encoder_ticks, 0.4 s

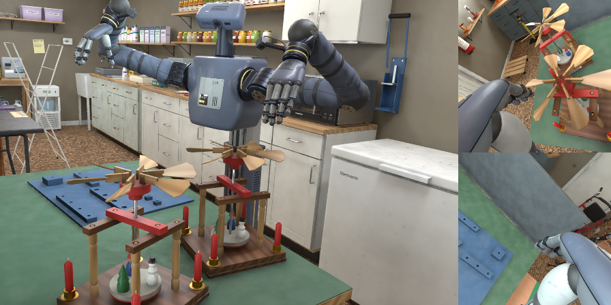R joints 114 56 -70 115 88 -102 57, 461 -228 412, 0 0 -100, 100 0 0, 96, tips 15 -12 123, 21 106 124, 4 106 125, -13 107 122, -28 104 102. L joints 135 92 -104 102 80 -87 24, 449 532 328, 0 0 -100, -96 -27 0, 96, tips 15 12 123, 21 -105 124, 4 -106 126, -12 -106 122, -28 -103 103. Torso joints 699. Base. Camera 1236 1057 466, -74 -63 -24, -66 75 5
3351,2685,1253,3353,3046,891,2700,96,15,-12,123,21,106,124,4,106,125,-13,107,122,-28,104,102,3588,3093,863,3212,2953,1060,2318,96,15,12,123,21,-105,124,4,-106,126,-12,-106,122,-28,-103,103,699,0,0,2048

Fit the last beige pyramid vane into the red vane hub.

done
